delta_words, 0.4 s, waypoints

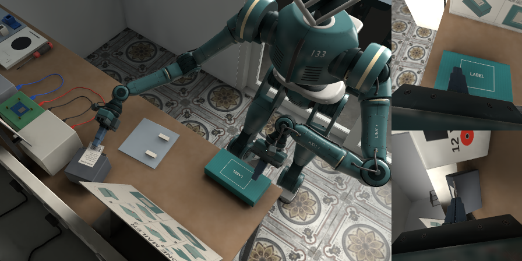R -388 1108 719, -38 31 -87, 12 95 29, 0. L 186 1115 582, -43 74 -51, -77 0 64, 0. Base. Camera 1193, -2 82 57, 100 2 0

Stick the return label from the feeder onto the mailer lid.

R right 3 up 9 away 5 tipaway 1 close 1 L left 1 tipaway 0 B500500500
